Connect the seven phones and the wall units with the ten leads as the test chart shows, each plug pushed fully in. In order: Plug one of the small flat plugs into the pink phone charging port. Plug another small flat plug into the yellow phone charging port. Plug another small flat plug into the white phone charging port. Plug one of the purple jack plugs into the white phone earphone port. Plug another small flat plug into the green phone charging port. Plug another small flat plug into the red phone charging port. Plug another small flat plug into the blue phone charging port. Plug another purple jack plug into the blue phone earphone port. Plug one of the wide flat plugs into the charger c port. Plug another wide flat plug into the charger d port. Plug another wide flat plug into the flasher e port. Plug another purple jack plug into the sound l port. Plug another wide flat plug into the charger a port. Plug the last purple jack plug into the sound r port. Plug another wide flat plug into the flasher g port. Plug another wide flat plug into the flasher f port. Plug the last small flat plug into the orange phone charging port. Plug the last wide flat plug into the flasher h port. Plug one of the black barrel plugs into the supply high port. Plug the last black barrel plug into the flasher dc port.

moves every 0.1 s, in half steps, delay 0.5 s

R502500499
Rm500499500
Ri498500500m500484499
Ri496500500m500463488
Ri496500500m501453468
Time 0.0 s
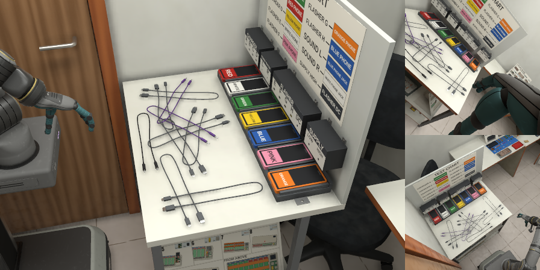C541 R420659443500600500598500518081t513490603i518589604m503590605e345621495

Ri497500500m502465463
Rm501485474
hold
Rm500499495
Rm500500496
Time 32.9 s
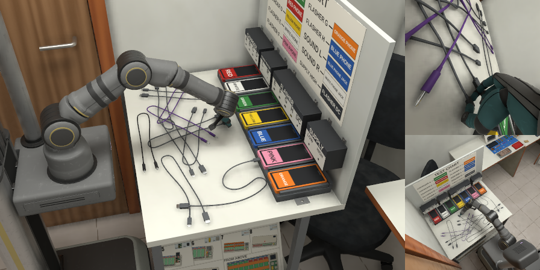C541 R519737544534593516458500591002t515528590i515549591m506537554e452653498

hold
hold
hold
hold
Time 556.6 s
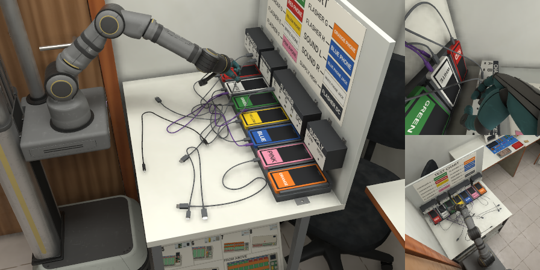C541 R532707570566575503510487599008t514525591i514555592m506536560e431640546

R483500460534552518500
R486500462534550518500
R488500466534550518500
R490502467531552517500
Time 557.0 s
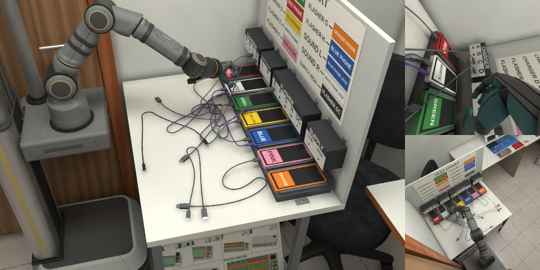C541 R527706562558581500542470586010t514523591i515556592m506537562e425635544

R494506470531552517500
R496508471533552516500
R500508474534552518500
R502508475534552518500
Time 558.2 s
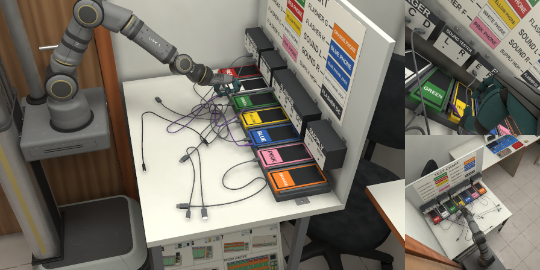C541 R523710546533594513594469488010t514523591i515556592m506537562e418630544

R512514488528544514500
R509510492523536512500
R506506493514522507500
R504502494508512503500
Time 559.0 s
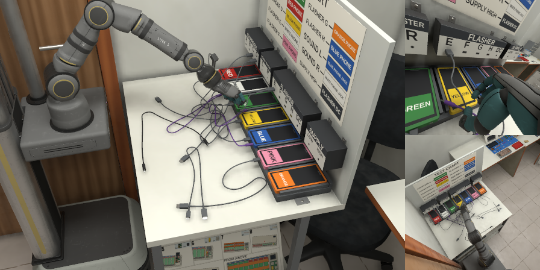C541 R527715542527592529576498435010t514523591i515556592m506537562e424634549

R503504538490500511500
R503506553484502513500
R504504555482502514500
R503504547486502513500e509520531
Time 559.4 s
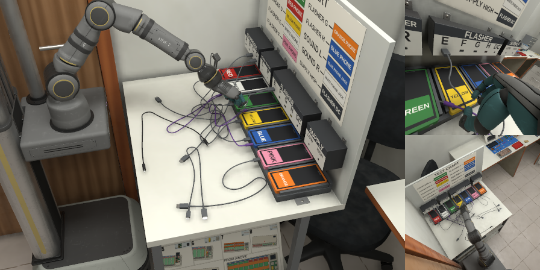C541 R527715542528591530574500433010t514523591i515556592m506537562e424635549

R502506536488502512500
R499524524486500513500
R497540514484500513500
R501544502486500513500
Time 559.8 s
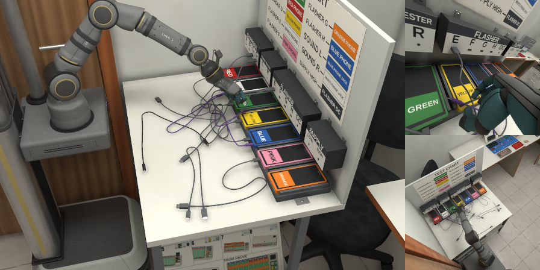C541 R527716549521595523573500432010t514523591i515556592m506537562e426638556

R509534492491500508500
R522518480
R528508473
R530502470
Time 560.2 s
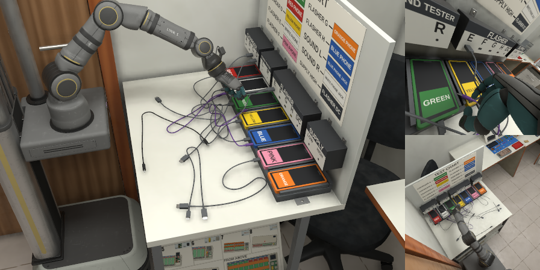C541 R527719554514598514573500432010t514523591i515556592m506537562e428642560

R528502473
R522508480500500500500
R513514486
R506518493
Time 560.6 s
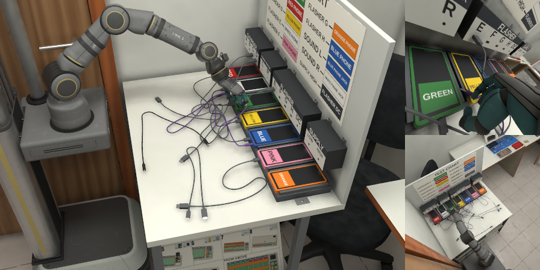C541 R529724552510599510573500432010t514523591i515556592m506537562e431645561

R503516497
hold
R500506500
hold
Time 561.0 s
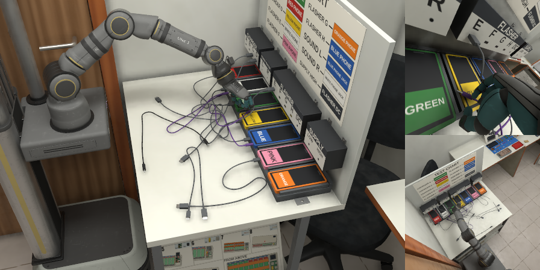C541 R533725548510599510573500432010t514523591i515556592m506537562e435649558

hold
hold
hold
hold
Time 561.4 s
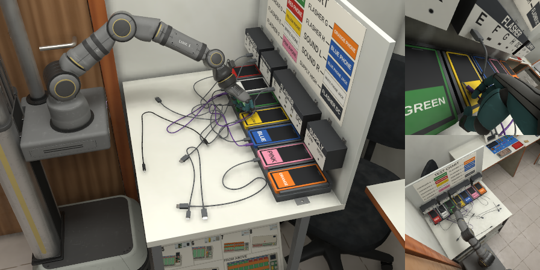C541 R534727547510599510573500432010t514523591i515556592m506537562e436650558

hold
hold
hold
hold
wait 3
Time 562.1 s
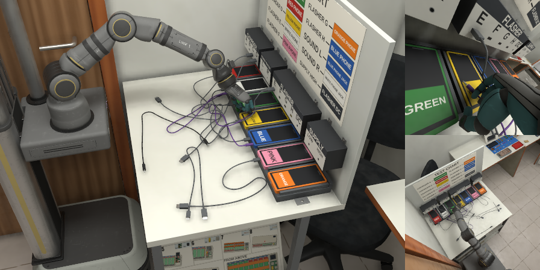C541 R534728547510599510573500432010t514523591i515556592m506537562e436650558

hold
R501494497
R501488497
R499484498
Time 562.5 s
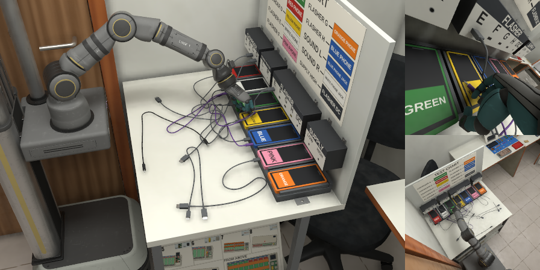C541 R534728547510599510573500432010t514523591i515556592m506537562e436650558

R500484500
hold
hold
hold
hold
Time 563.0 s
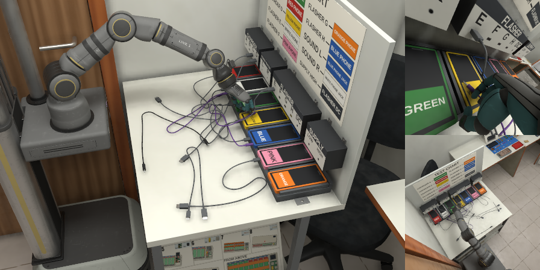C541 R534727547510599510573500432010t514523591i515556592m506537562e436650558

R508498492504496498500
R514498487505494496500
R521498482508492494500
R523498482508492494500
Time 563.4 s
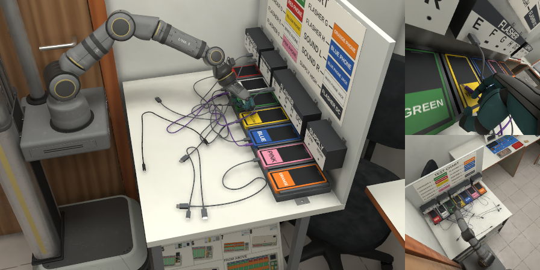C541 R534725547510599510573500432010t514523591i515556592m506537562e436649557

R523498482508492494500
R523498482508492492500
R521498482508492492500i499500500
R521498482508492492500
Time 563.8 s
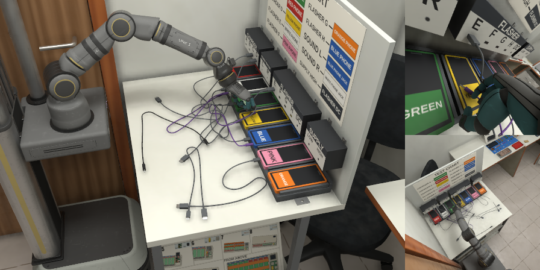C541 R535725546511599512574500433010t514523591i515556592m506537562e436649555

R513498486
R508498492
hold
hold
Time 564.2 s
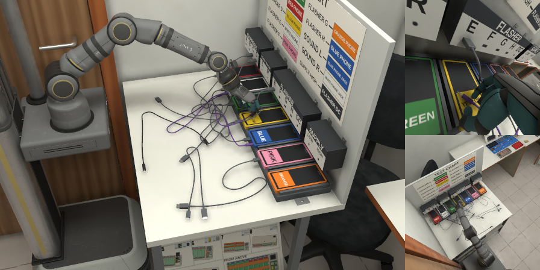C541 R539725544513598517577500436010t514523591i515555592m506537562e438650552

hold
R500506500508504494500
R501512502515508489500i500500499
R501518502515508489500
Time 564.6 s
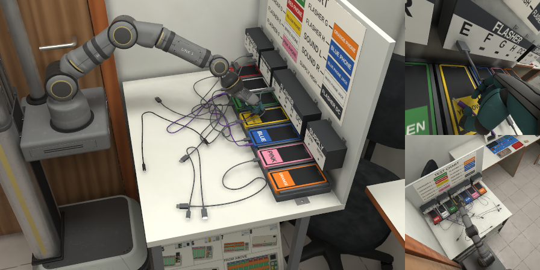C541 R542724542516597520579500439010t514523591i514556592m506537562e439650548

R501520502510506493500
R501518502505502496500
R500516500
R499512498i499500501
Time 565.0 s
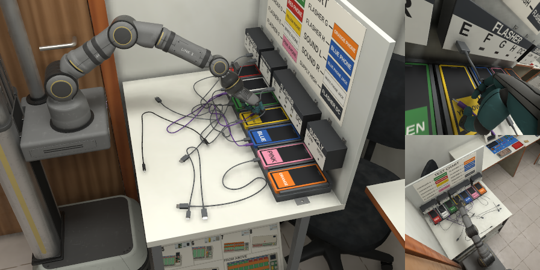C541 R542725542517596521579500439010t514523591i514556592m506537562e439650548

R501508497
hold
R502502499
hold
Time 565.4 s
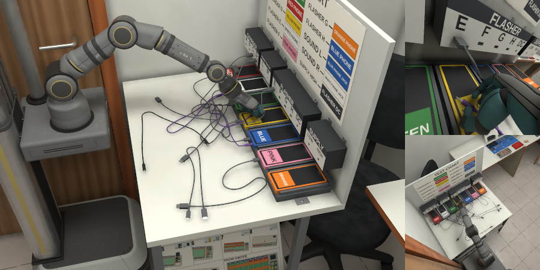C541 R542728543523593527577500436010t514523591i515555591m506537562e439651548

hold
hold
Rt500505500i500495500
Ri501495500
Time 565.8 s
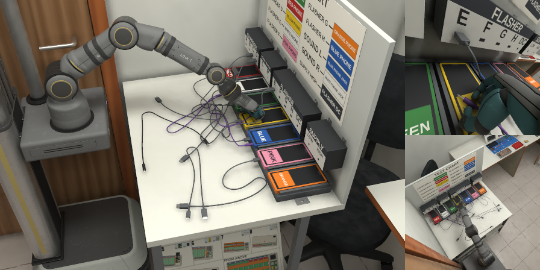C541 R542729542523593527577500436010t514523591i514555592m506537562e440651548

R499502498i501495500
Ri501495500
Ri500495500
Rt500502500i500495500
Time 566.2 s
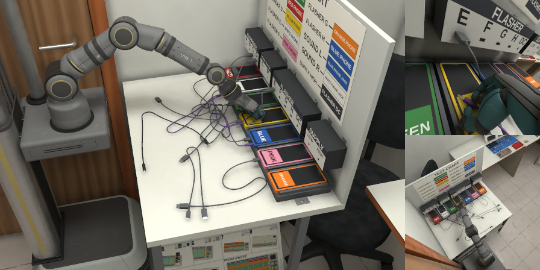C541 R542729542523593527577500436010t514523590i514555592m506537562e440651548

Rt500498500i500499500
Rt500502499i501496498m500500499
Rt500506497i501494496m500500497
R500500500t500508497i501492496
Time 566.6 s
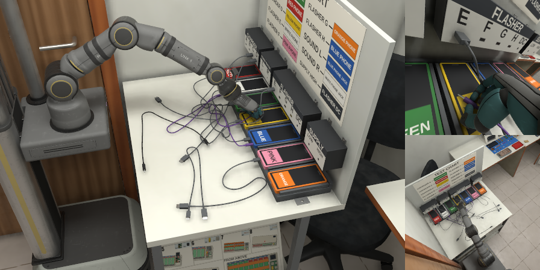C541 R542729542523593527577500436003t515528591i516549592m506537562e440651548

Rm500500497
Rt500506498i501495497m500500497
Rt501504499i501496498
Rt500503499i500497499m500500497
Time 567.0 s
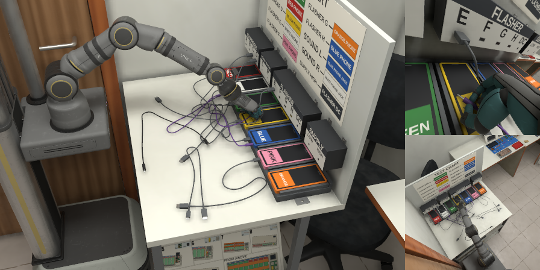C541 R542730542523593527577500436002t515527590i516546592m506537562e440651548

R500498500
R500492500
R497486503i501496498
R491478508
